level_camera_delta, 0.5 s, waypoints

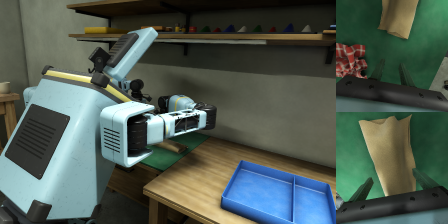R 6 468 1137, 0 100 0, 57 0 82, 108. L -166 404 1264, 4 100 -4, -60 -1 -80, 39. Base. Camera 513, 1 27 96, 100 -5 0

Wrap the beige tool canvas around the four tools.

R500528500501500500500 L500499500 B500500500
